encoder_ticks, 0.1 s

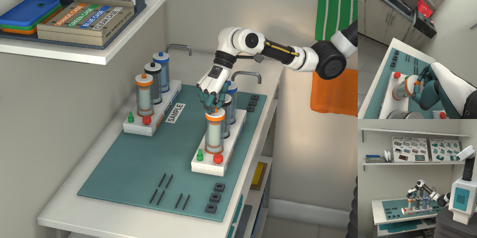R joints 34 11 82 30 -83 -29, 596 -254 997, 3 1 -100, 86 51 3, 2, tips 19 37 105, 18 62 108, 7 45 63, -10 43 56, -22 42 51. Torso joints 456. Base. Camera 1284 1123 1889, -33 -79 -51, -92 39 -1
2439,2178,2986,2389,1105,1718,2,19,37,105,18,62,108,7,45,63,-10,43,56,-22,42,51,456,0,0,2048

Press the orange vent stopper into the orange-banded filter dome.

2440,2179,2986,2389,1097,1721,0,19,35,105,18,63,108,7,45,63,-10,43,56,-21,42,51,456,0,0,2048
